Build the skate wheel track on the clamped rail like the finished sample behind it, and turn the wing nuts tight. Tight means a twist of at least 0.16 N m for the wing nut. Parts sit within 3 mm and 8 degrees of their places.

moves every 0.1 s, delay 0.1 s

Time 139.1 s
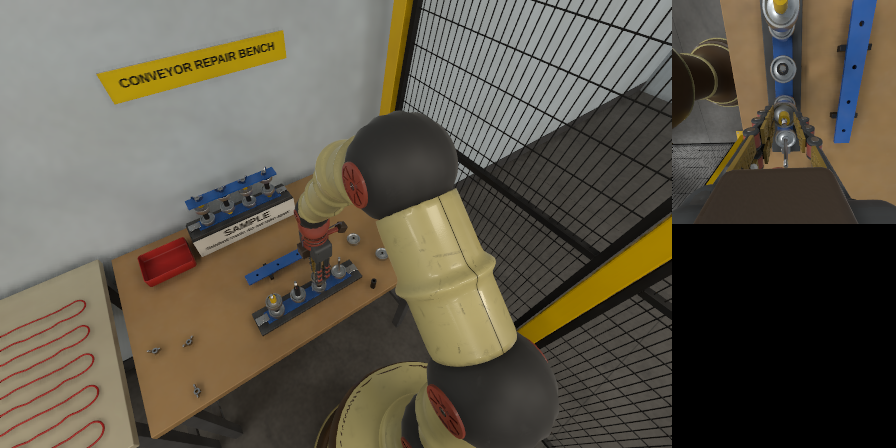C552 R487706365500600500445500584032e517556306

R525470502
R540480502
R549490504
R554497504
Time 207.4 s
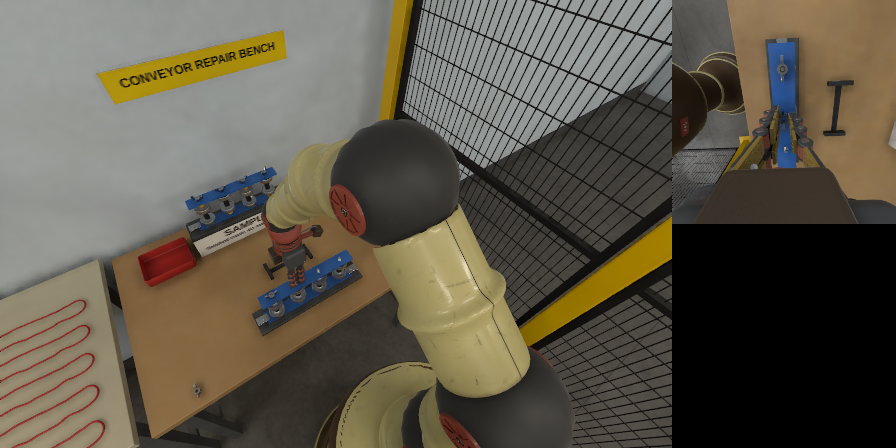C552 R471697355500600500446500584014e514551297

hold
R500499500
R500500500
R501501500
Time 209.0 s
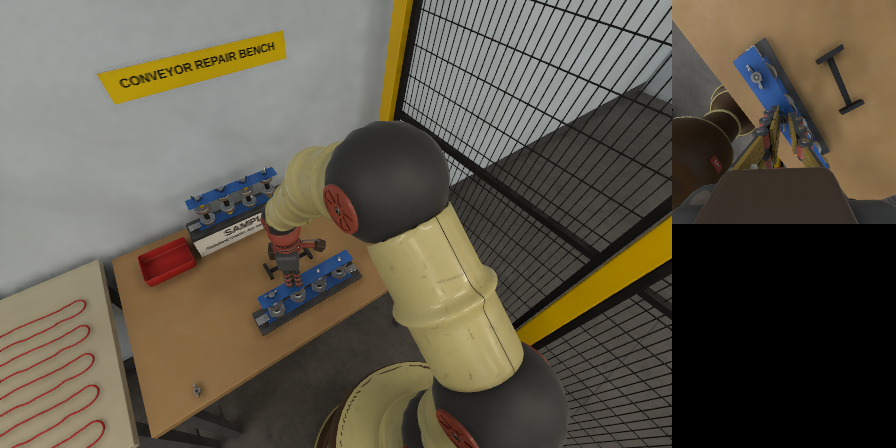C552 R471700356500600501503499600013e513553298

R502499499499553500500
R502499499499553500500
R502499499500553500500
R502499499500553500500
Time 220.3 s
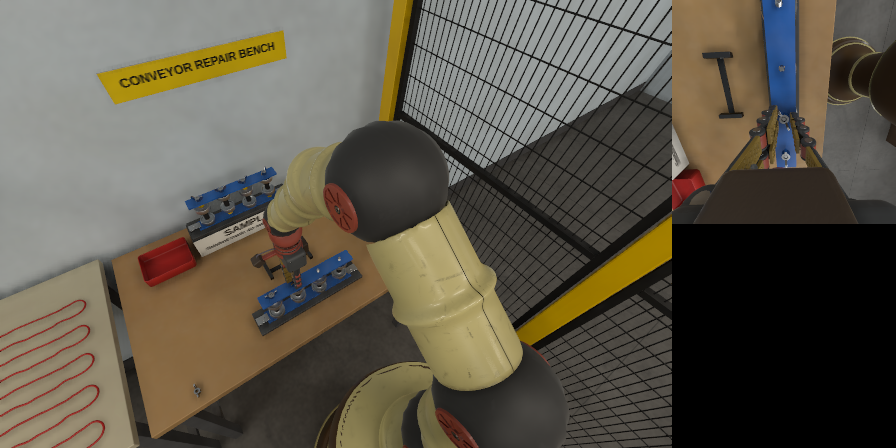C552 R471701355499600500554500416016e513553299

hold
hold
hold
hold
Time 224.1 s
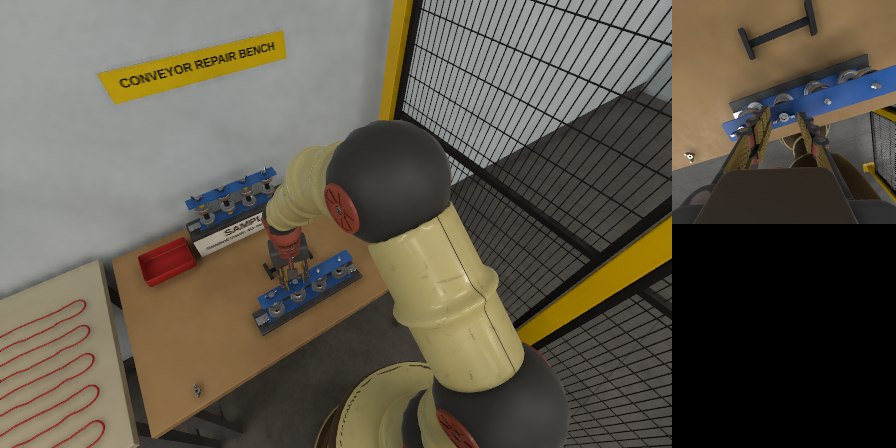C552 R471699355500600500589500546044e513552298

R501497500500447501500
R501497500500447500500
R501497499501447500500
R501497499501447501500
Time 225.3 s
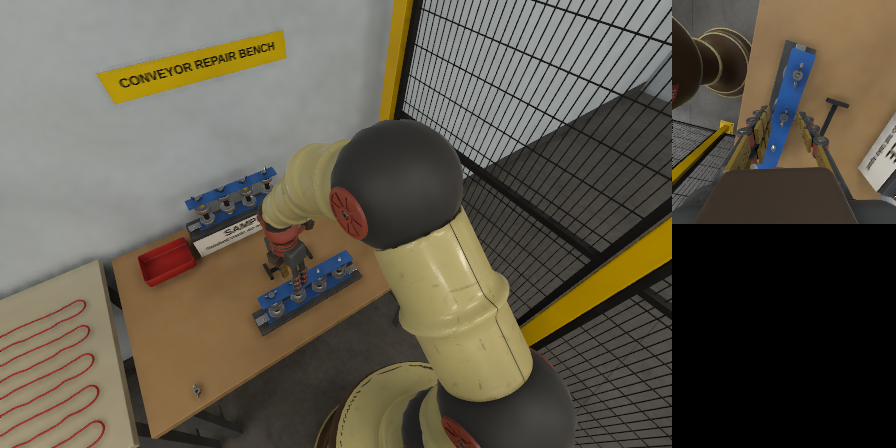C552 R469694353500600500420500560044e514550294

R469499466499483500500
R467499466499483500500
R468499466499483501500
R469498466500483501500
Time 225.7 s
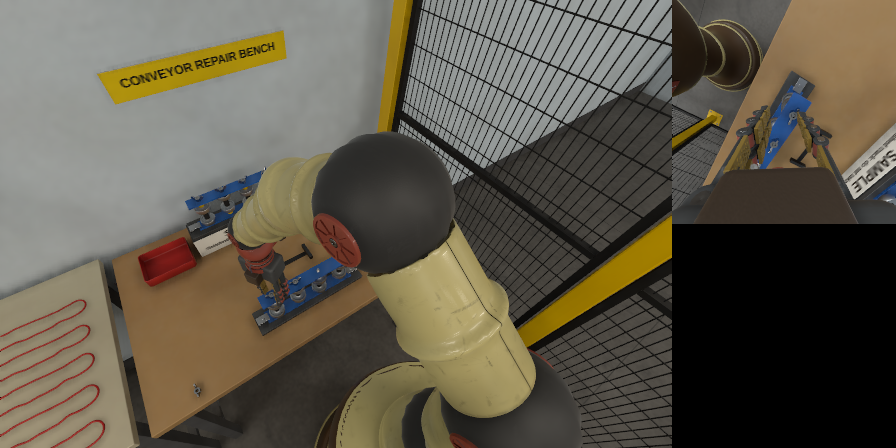C552 R456693340501600501408500538044e510549289

R469500466500483501500
R469502466499483501500
R469507466499483501500
R470512467499482501500
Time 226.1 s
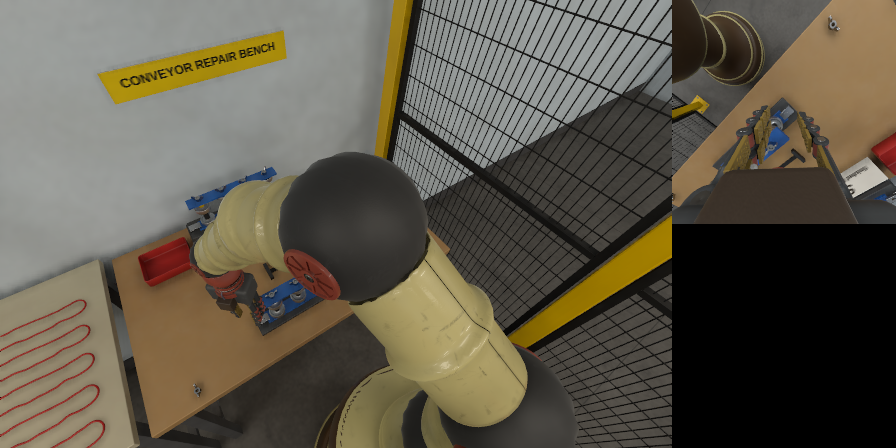C552 R441694324500600501401500510044e502551283

R471516468499482501500
R472518469499483501500
R471519469499483501500
R471519469500483501500
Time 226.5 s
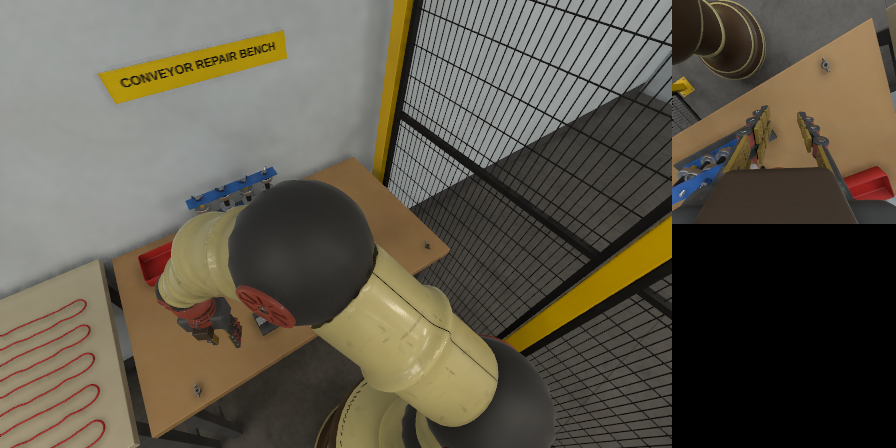C552 R428701311501600501401501484044e491556281

R471519469500483501500
R472519469499483501500
R474521470499483501500
R476524474499484501500
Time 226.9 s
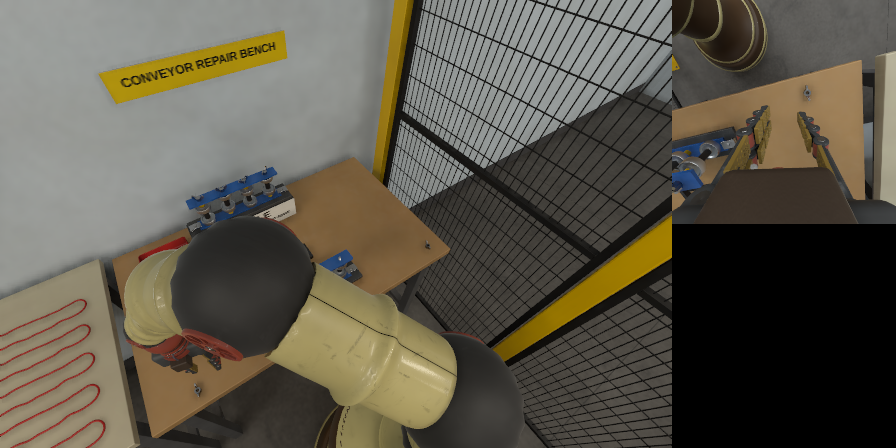C551 R417709299501600501408501462044e483561278

R484524482500489501500
R492521491500495501500
R498512497
hold
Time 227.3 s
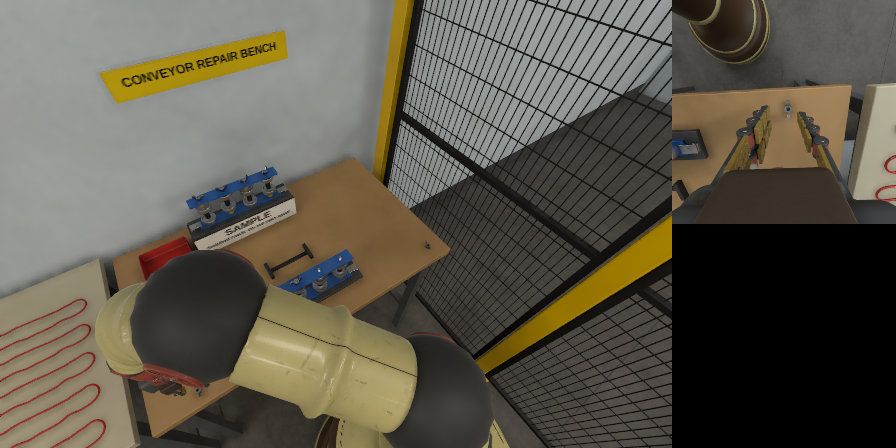C551 R409720291501600501415501447044e473569276

hold
hold
hold
R501499499
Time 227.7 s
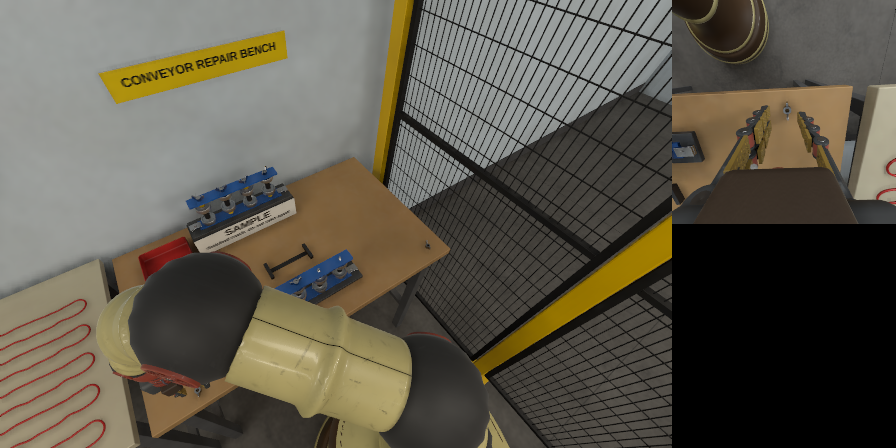C551 R409721291500600501415500447044e473569276

R501499499
R501499499
hold
hold
R499507499500499500487
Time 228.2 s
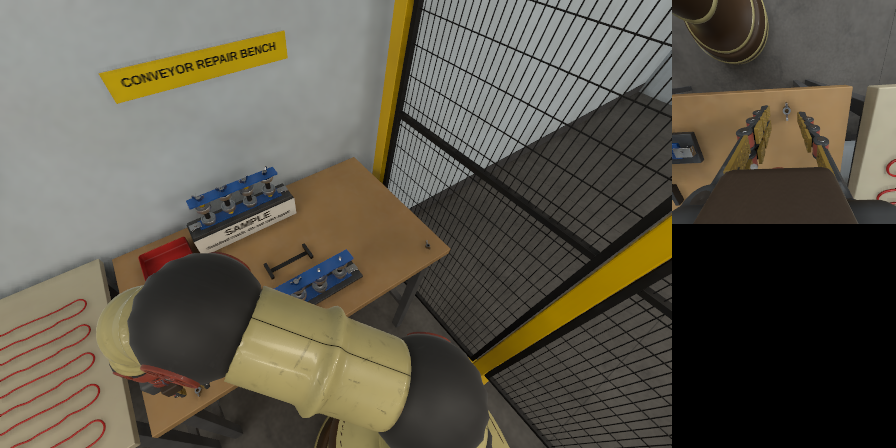C551 R409721291500600500415500447044e473569275

R497515498
R498519498500500500500
R499517499
R501515499
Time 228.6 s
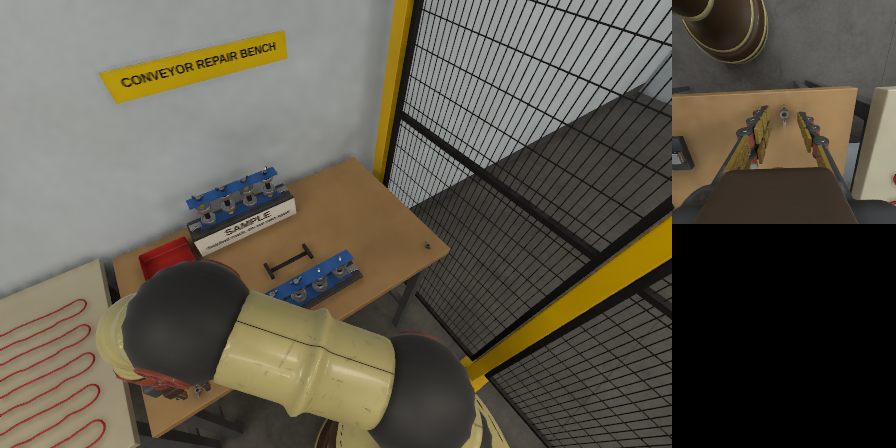C551 R408728291501600500416501446043e470573276

R502510499
R502505499
hold
hold
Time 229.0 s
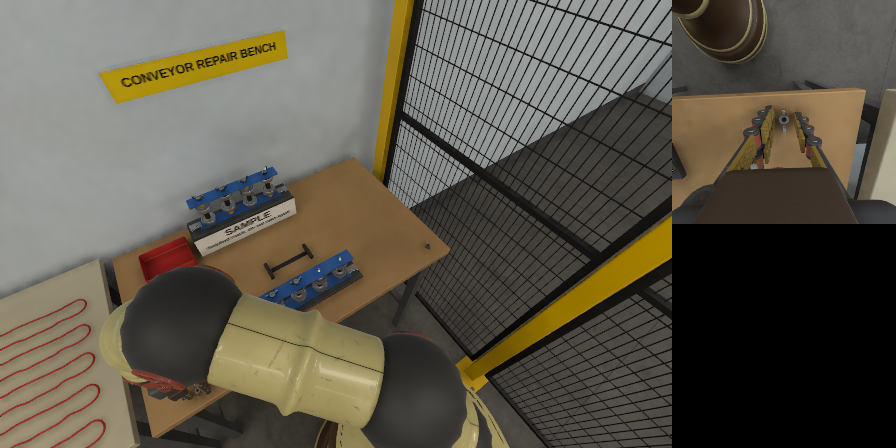C551 R408732291500600500415500447031e467577277

hold
hold
hold
R501497500
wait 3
R501499499500500500476
hold
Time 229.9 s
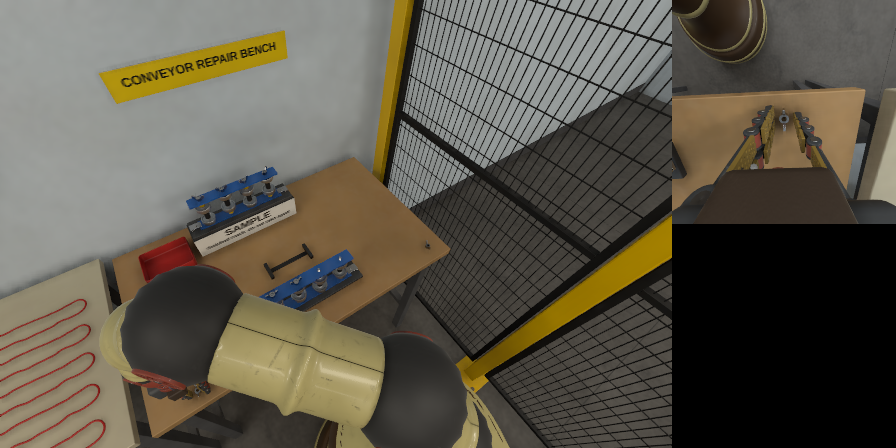C551 R408732291500600500415500447031e467577277

hold
hold
hold
hold
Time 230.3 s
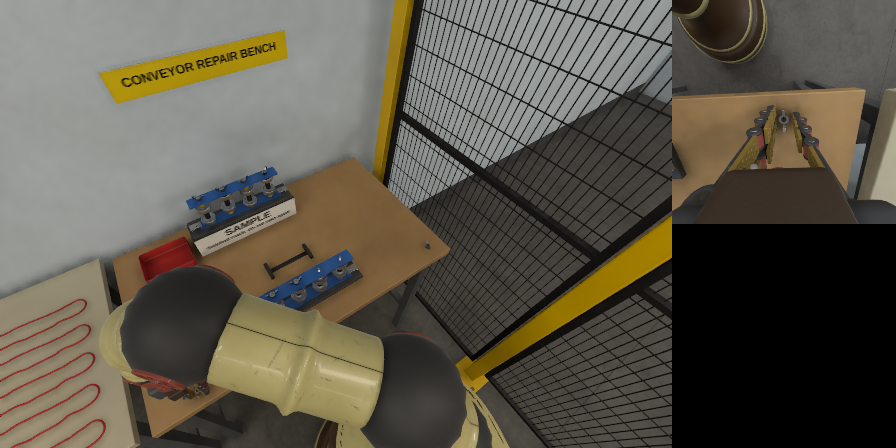C551 R408732291500600500416500447017e467577277

hold
hold
hold
hold
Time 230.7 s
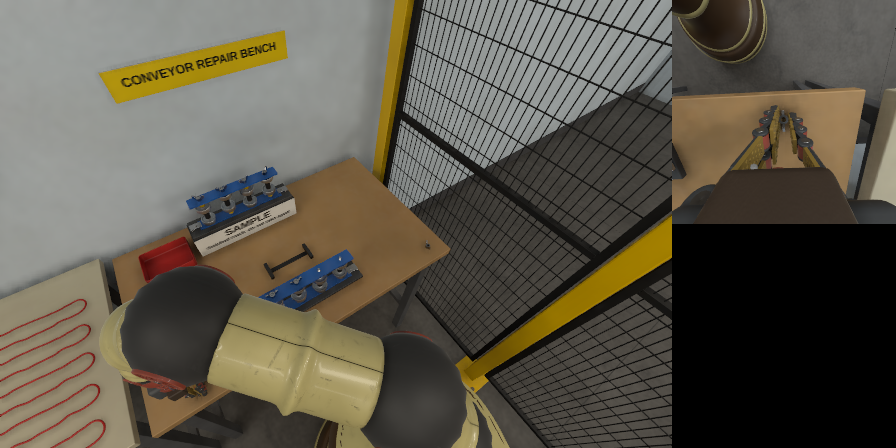C551 R408732291500600500415500447013e467577277

R501491500
R501478500
R504466502500503501500
R510459507500508500500
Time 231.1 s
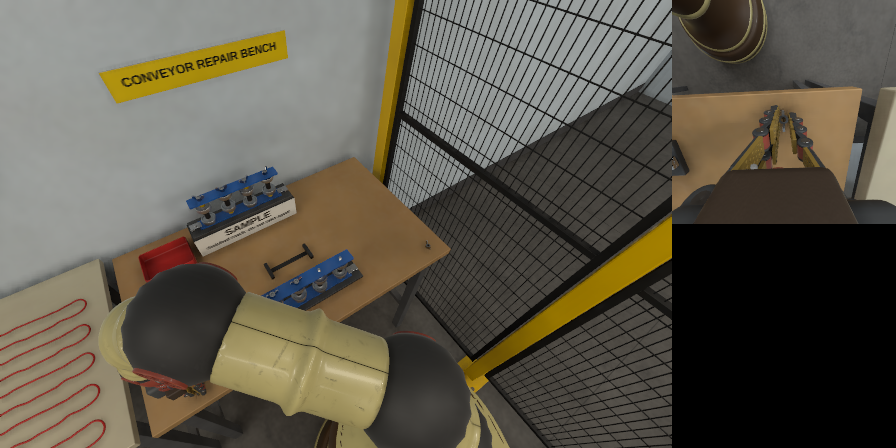C551 R408727291500600500415500447013e472572276

R518461515500512500500
R525468522500516499500
R530475526499517499500
R530477528500518499500
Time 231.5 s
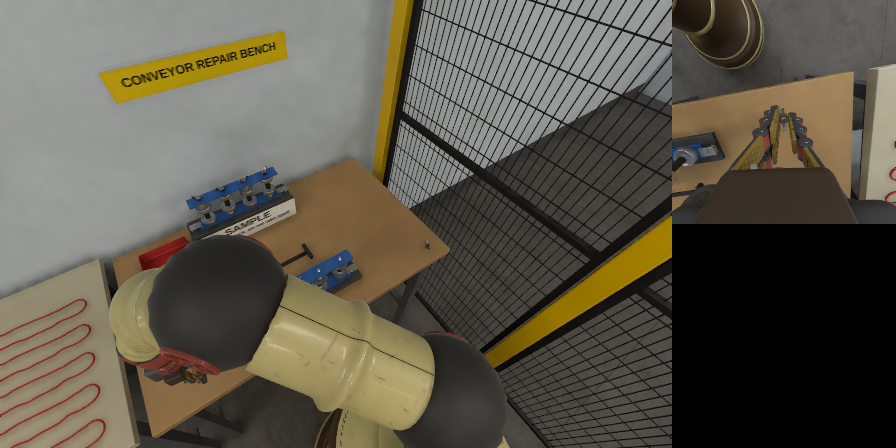C551 R415712298499600500407499464013e483561279

R530477528500518499500
R531476527501518499500
R531476527501517499500
R531476527500517499500
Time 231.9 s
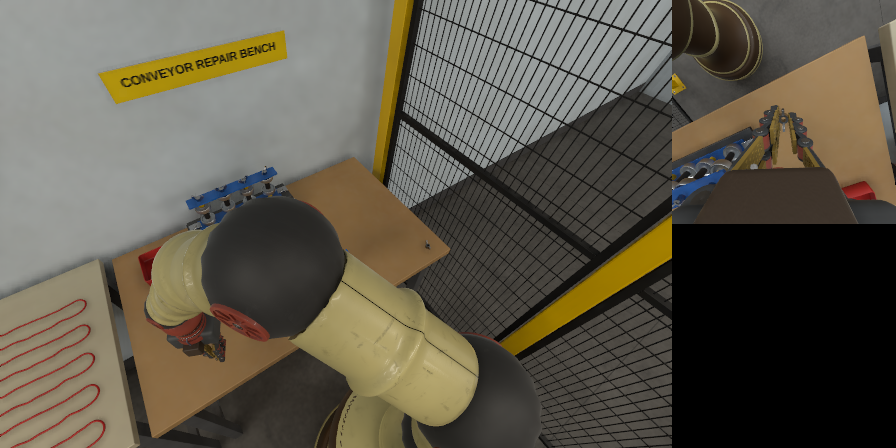C552 R428702310499600500401499490013e495554281

R531477528500518499500
R531479529501518499500
R533484529501518499500
R534489530500517499500
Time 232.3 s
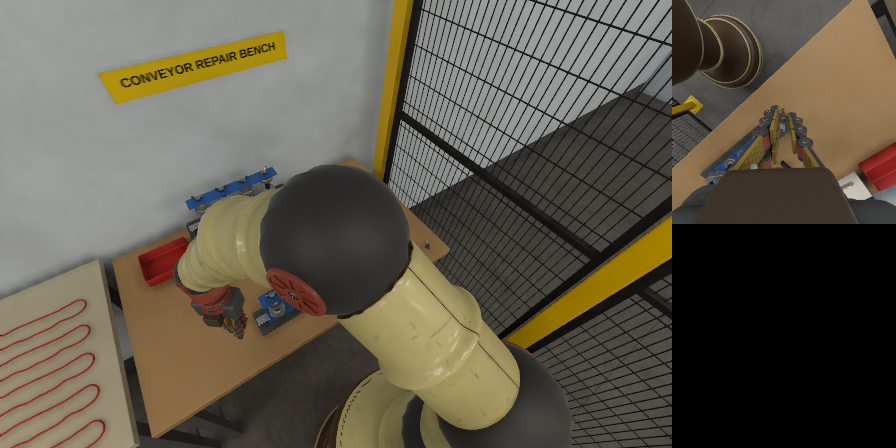C552 R441694322499600500401499516013e505549283

R535495531500517499500
R534497532501518499500
R535499532501518499500
R535499532501518499500
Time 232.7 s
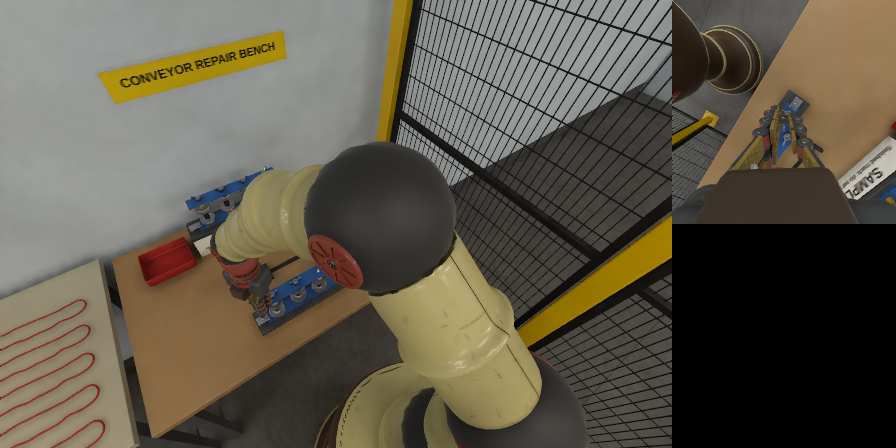C552 R455692335499600499409499541013e512548287

R535499532501518499500
R535499532501518499500
R535499531501517499500
R535499531501517499500
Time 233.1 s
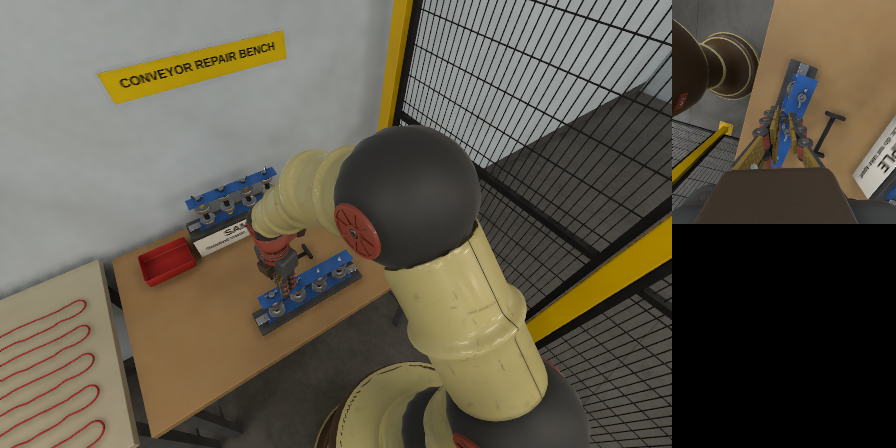C552 R469692349499600500423500563013e517548292

R535500532500518499500
R534502532500518499500
R529507527501514499500
R520513517501509499500
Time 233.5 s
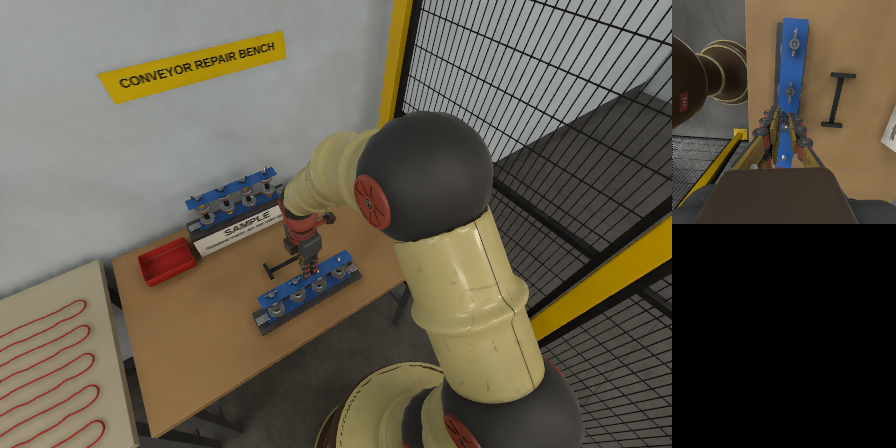C552 R482692361499600499439500579013e520549297

R511513508
R505506503501501500500
R502500500
hold
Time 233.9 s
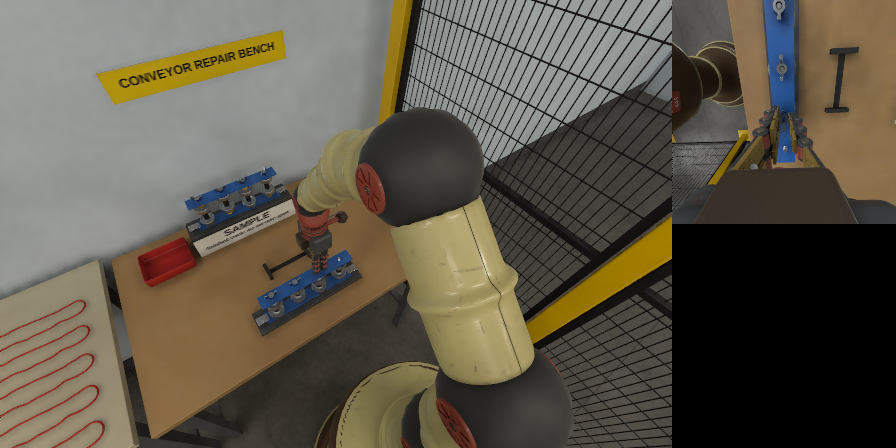C552 R487697366500600500446500584013e520551301

hold
R501500500
R501502501
R501504500
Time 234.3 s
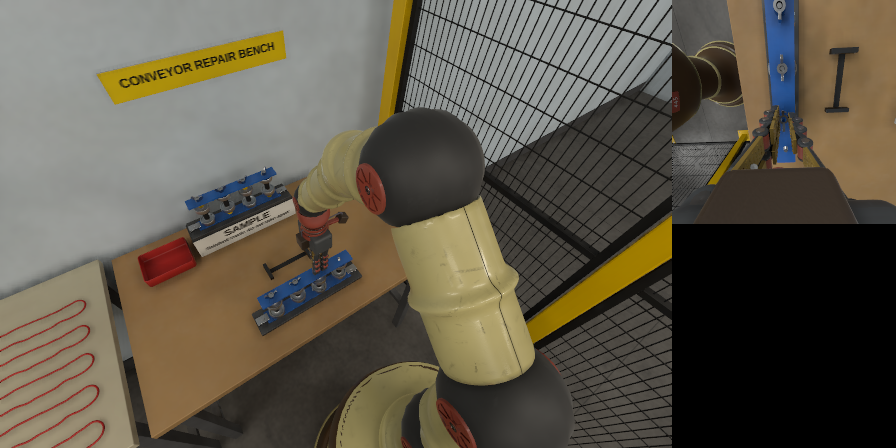C552 R487697366500600500446500584013e520552302

R501504499
R501503499
R501503499
R501502500
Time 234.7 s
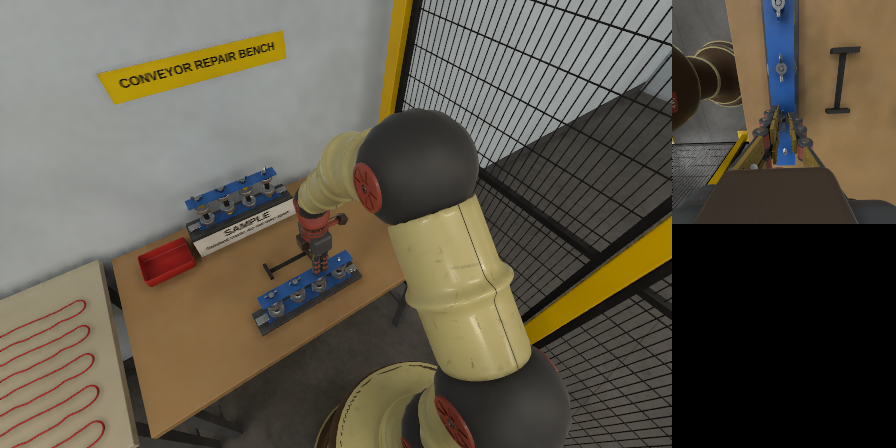C552 R487699366500600500446500584013e519553303

hold
hold
R502500500500522500500
R501500499500544500500
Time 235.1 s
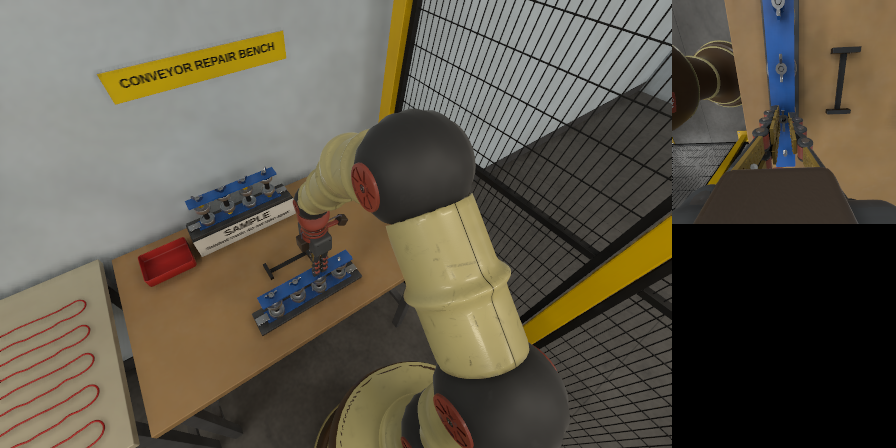C552 R487700366500600500449500586013e519553304

R501500499500552500500
R501500499500553500500
R501500499500554500500
R501500499500553500500
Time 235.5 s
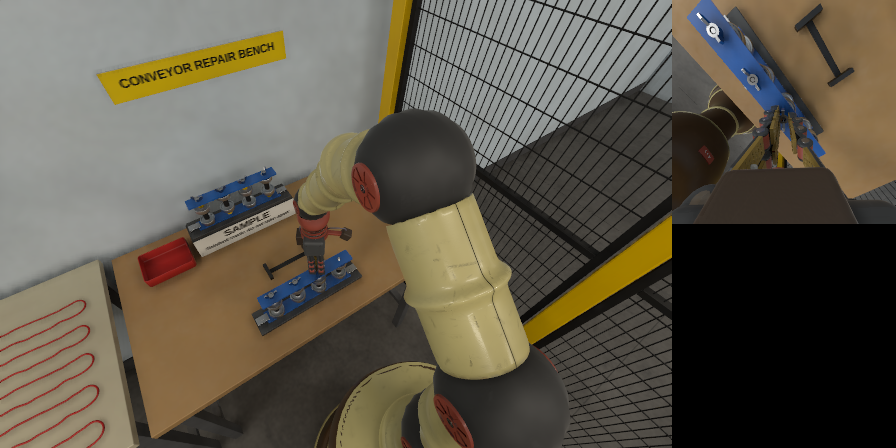C552 R487700366499600500522500598013e519553303

R501500499499553500500
R501500499499554500500
R501499499500554500500
R500499499500553500500
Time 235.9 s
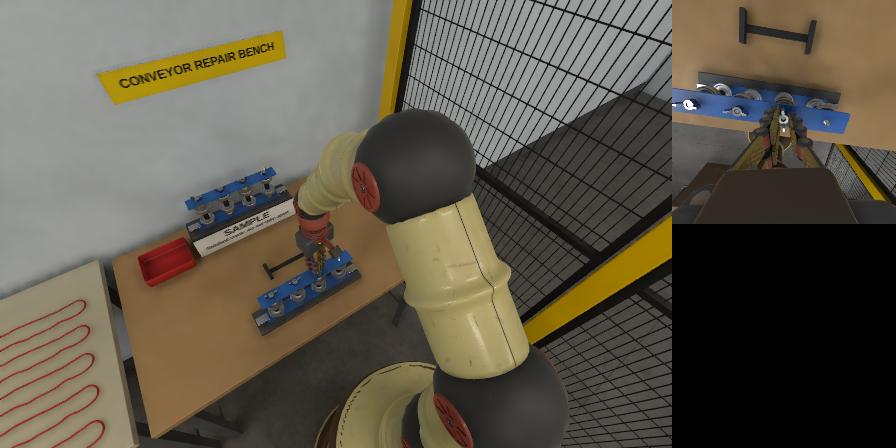C552 R487700366500600500579500561013e519553303

R500499499500553500500
R500499499500554500500
R500499499500554500500
R500499499500553500500
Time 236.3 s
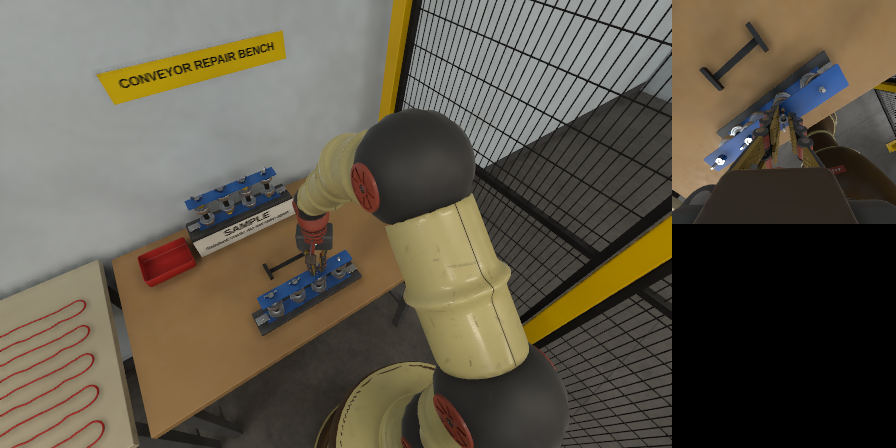C552 R487700366500600500599500488013e519553303

R500499499500553500500
R499499499500550500500
R500499499500532500500
R500499500500512501500
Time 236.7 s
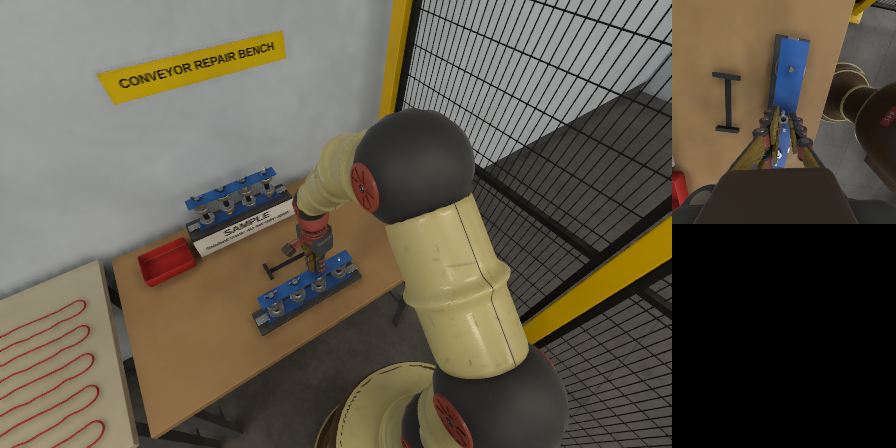C552 R487700366500600500558500419013e518553303

hold
hold
R500499500500500500537
hold
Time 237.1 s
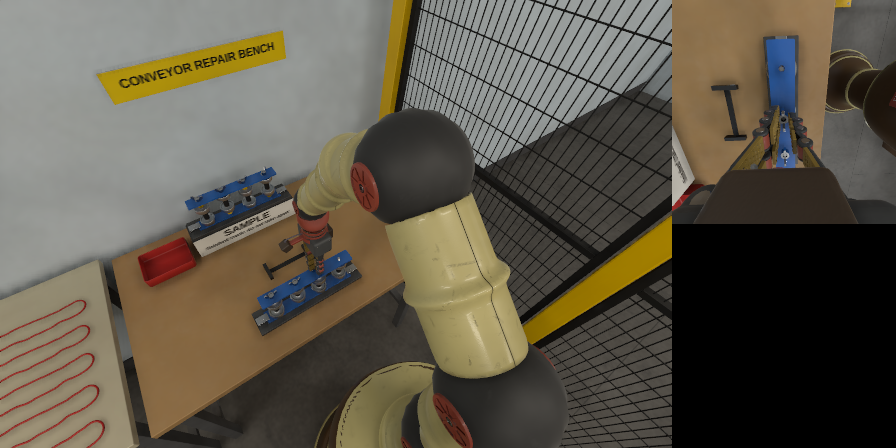C552 R487700366500600500555500416013e519553303

hold
hold
R500499499
hold
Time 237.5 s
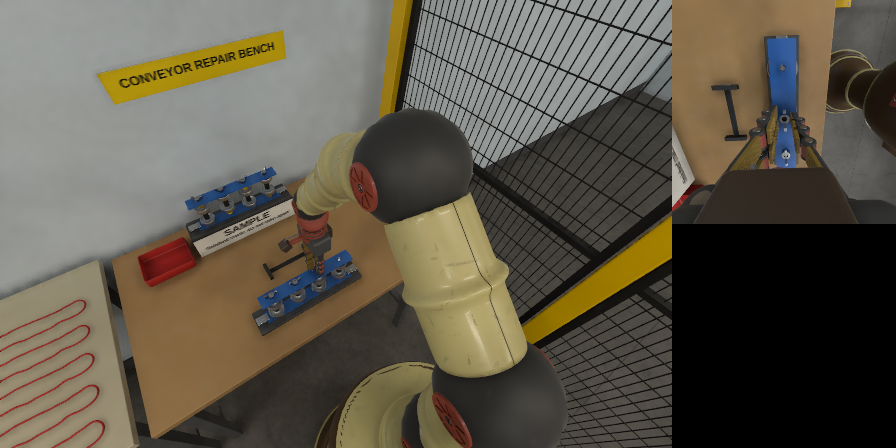C552 R487700366500600500555500416028e519553303

hold
hold
hold
hold
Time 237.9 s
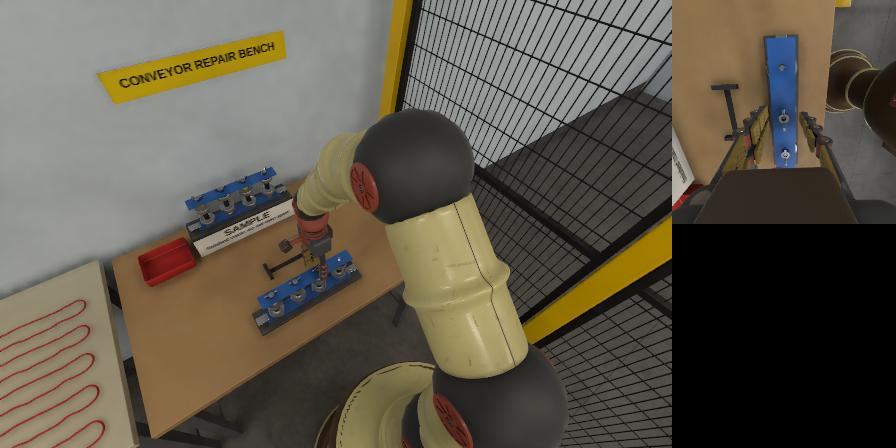C552 R487700366500600500555500416050e519553303

R499498500
R492498499
R483498500
R479499513
R481499522
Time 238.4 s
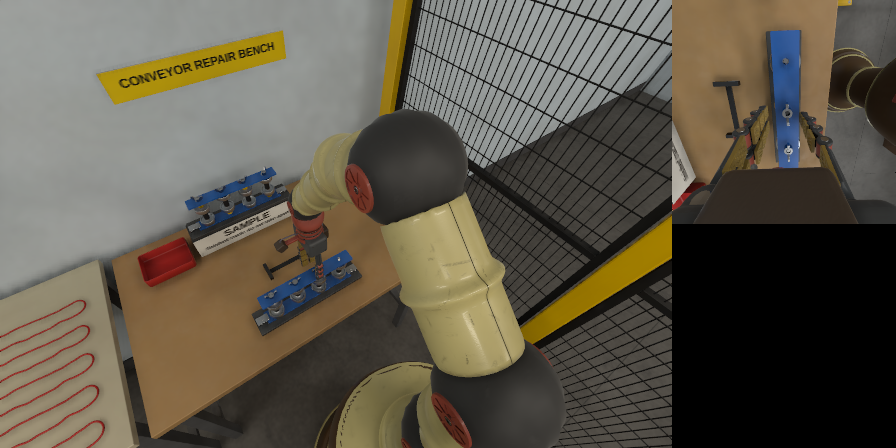C552 R481700366500600500555500416050e515554305

R498499502
R517498479
R537497485
R543496509501500501500
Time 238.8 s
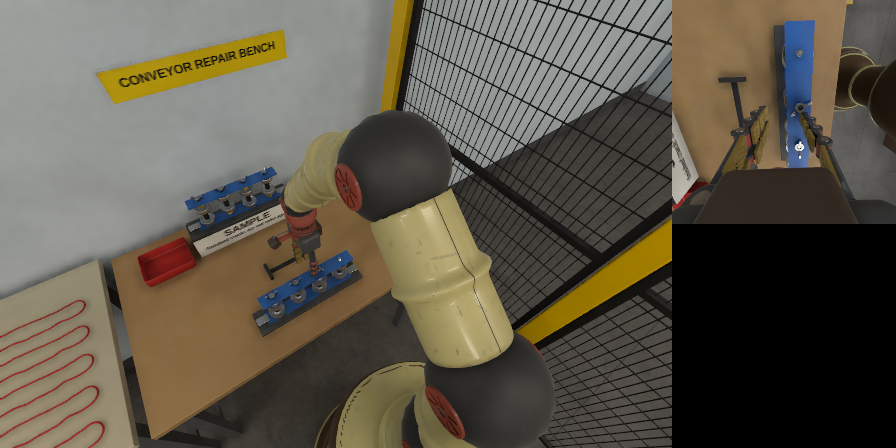C552 R482701365501600499555499416050e517554303

R525499522
R500501518
R476501498
R465498482
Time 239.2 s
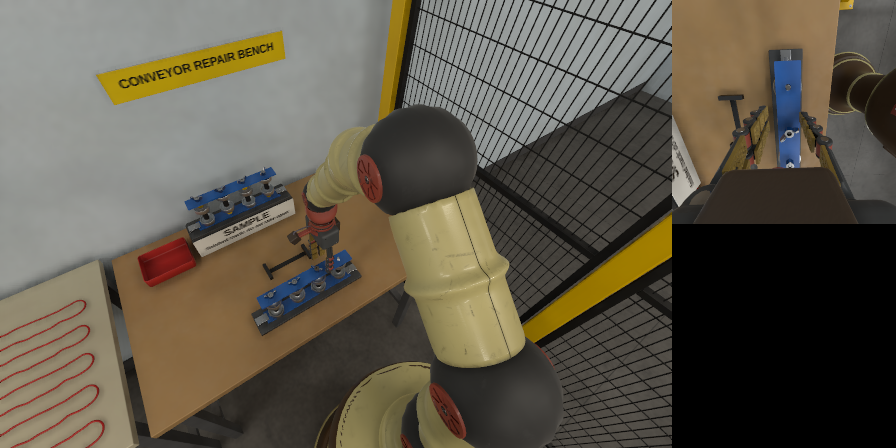C552 R489700372499600499555500416050e518554306

R467496493
R477497510
R497499500
R518499479
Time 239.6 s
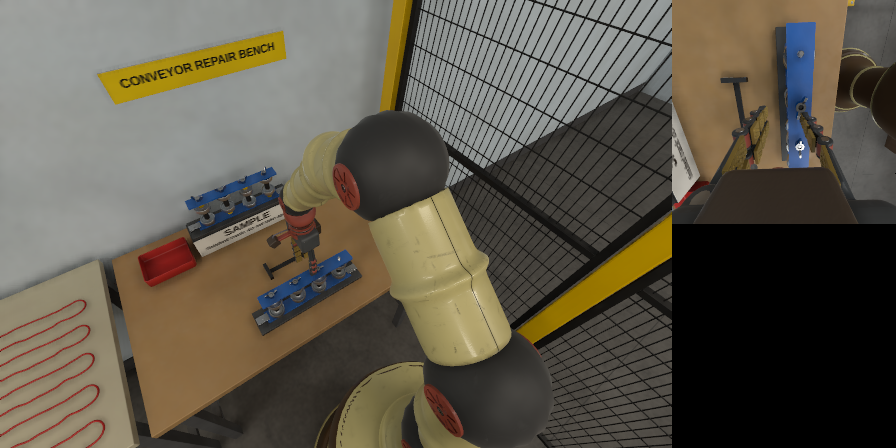C552 R478700371501600500555500416051e515555307

R537498486
R543496510
R526499521
R500500517
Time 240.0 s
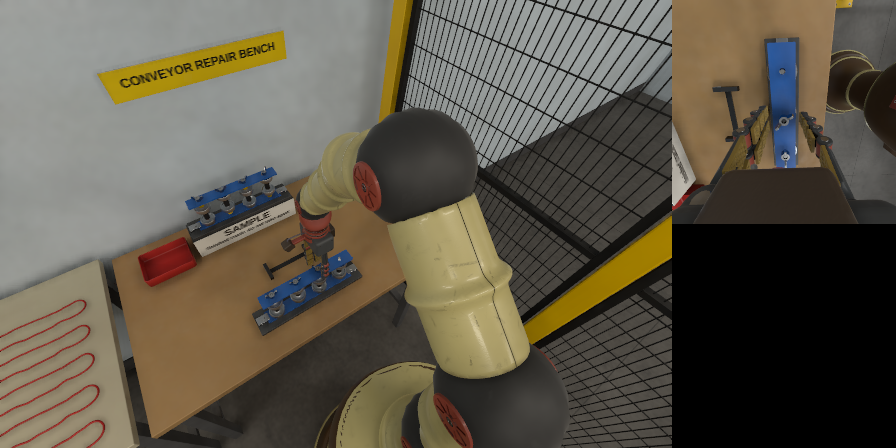C551 R490700368499600500555501416050e520553305

R476500498
R464498484
R467497494
R478498510
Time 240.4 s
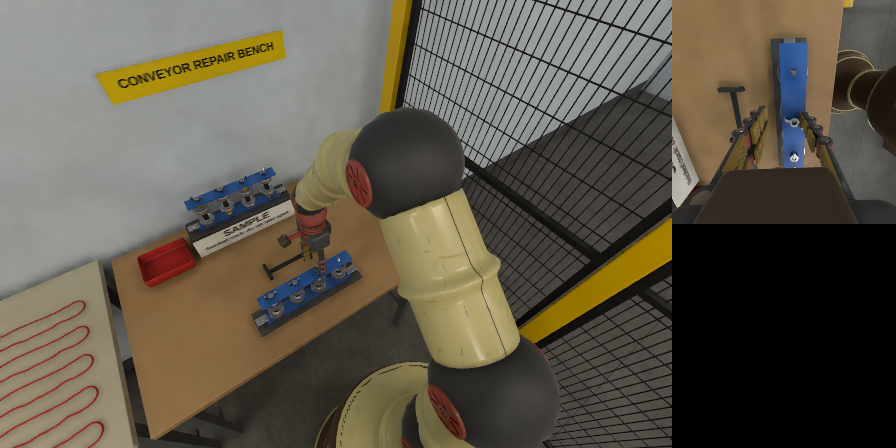C552 R483700368500600500555500416051e517554304

R497499500
R517499479
R537498486
R543496510
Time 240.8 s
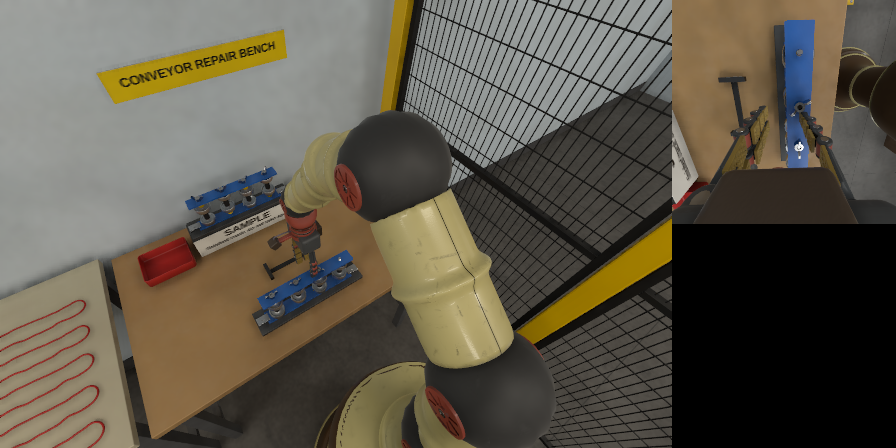C552 R484701364500600500555500416050e519553302

R526498522
R500500517
R476501497
R464499483
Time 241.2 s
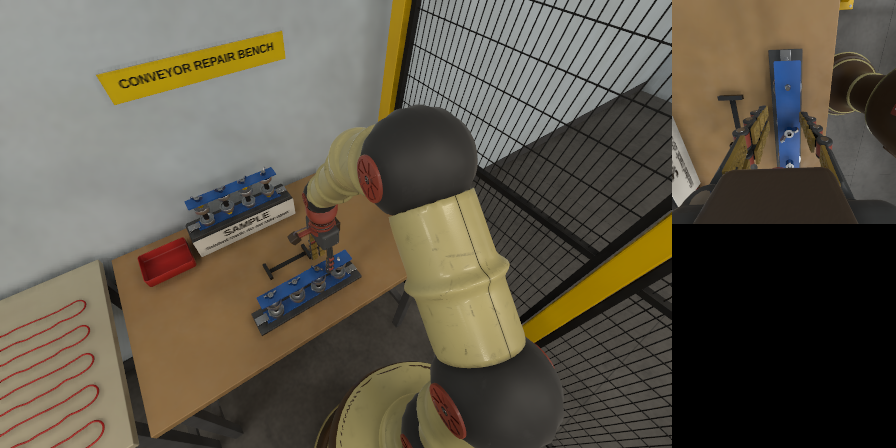C552 R489701371499600499555500416051e518554306

R466497495
R477497511
R499499499
R518498479
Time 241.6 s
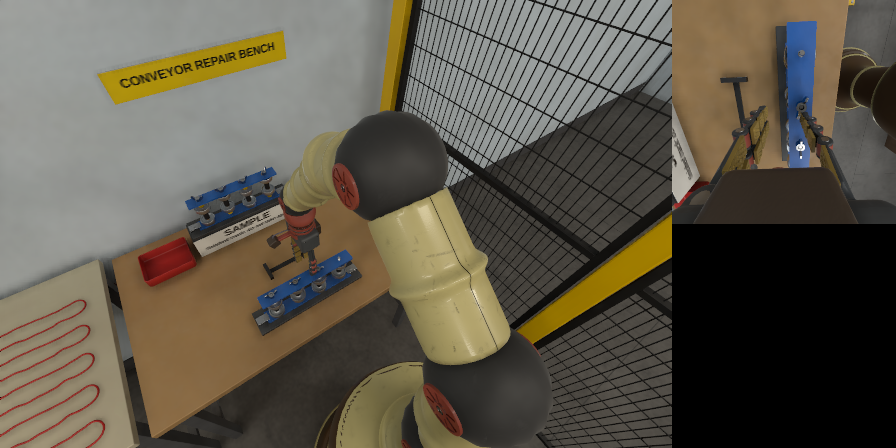C552 R478700371501600500555500416051e515555307

R537498486
R543497510
R526499521
R500500518
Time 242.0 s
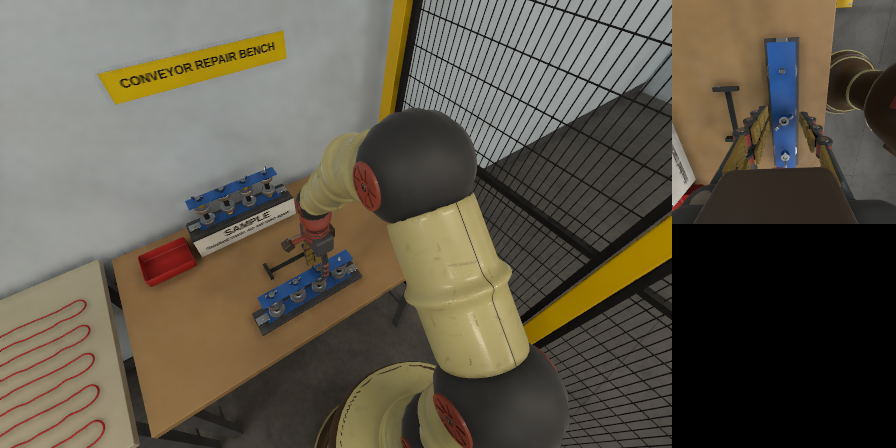C551 R491700370499600500555501416050e521553307

R476500498
R465498483
R465496495
R476497510
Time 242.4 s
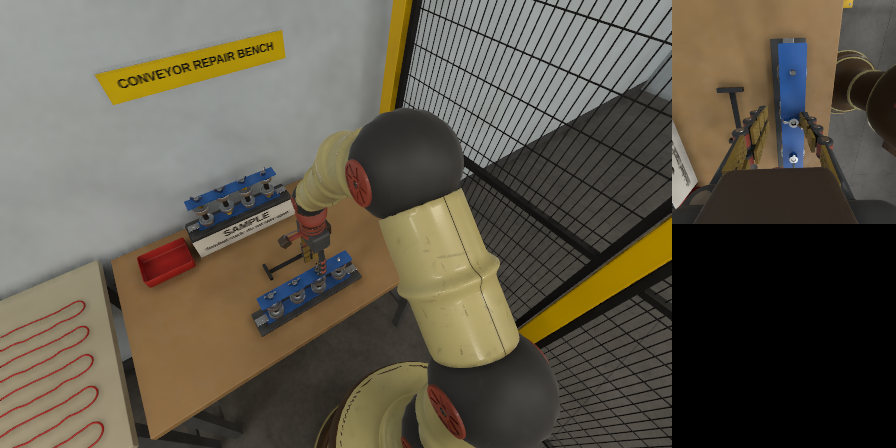C552 R483701368500600500555500417050e516554304

R498499499
R518499479
R537498487
R543497510
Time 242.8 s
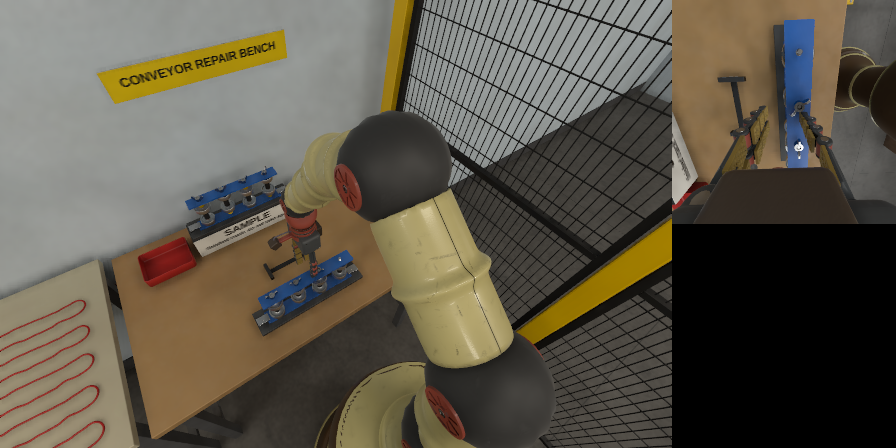C552 R484701364500600500555500416050e519553302

R526499521
R500500517
R476500498
R464498484
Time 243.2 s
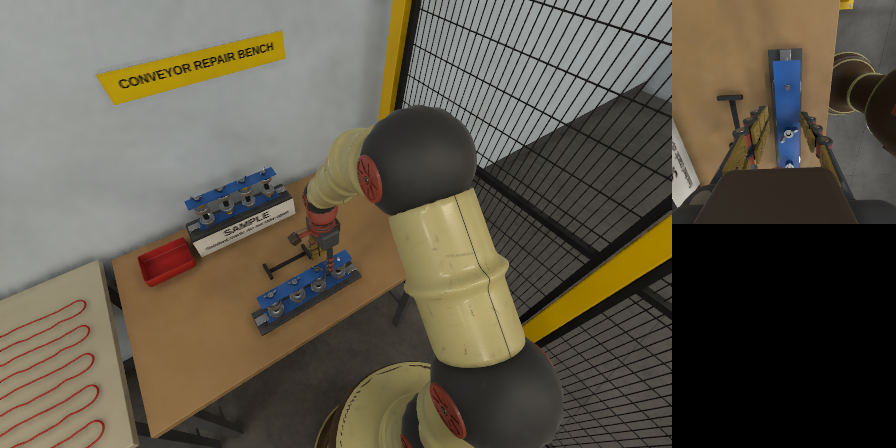C552 R490701371499600500555500416050e519554307

R465497495
R477497511
R497498500
R518499479
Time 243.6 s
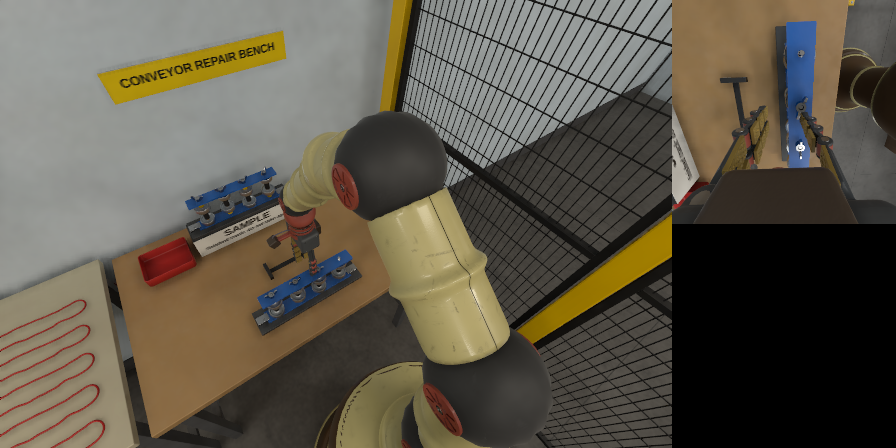C552 R478701371501600500555499416051e515555307

R537498486
R543497510
R525499522
R500500517
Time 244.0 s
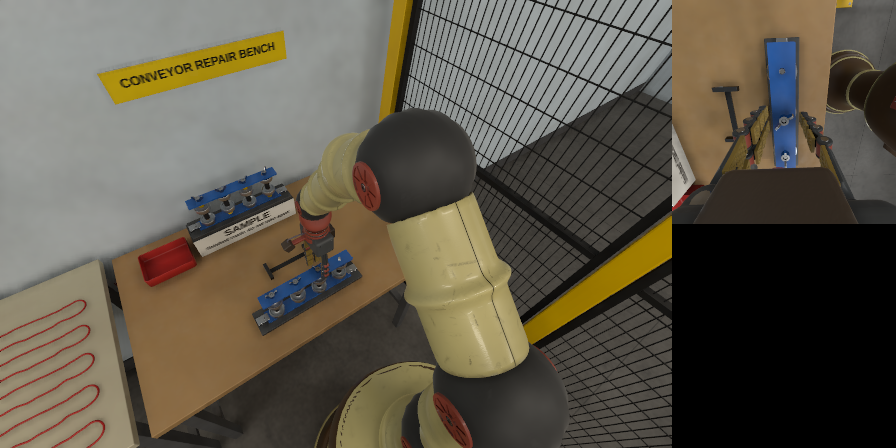C551 R490700368499600500555501416050e520553305

R477500497
R465498483
R466497495
R477498511
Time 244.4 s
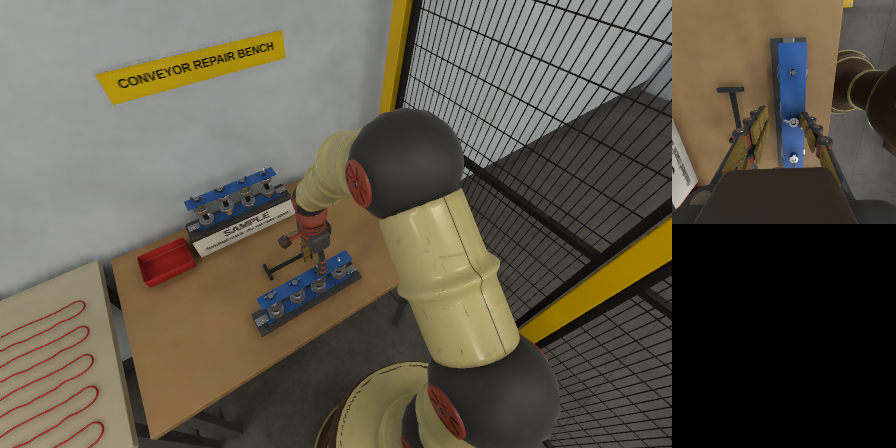C552 R483701368500600500555500416051e516554304

R498499499
R518499479
R537498486
R543497510
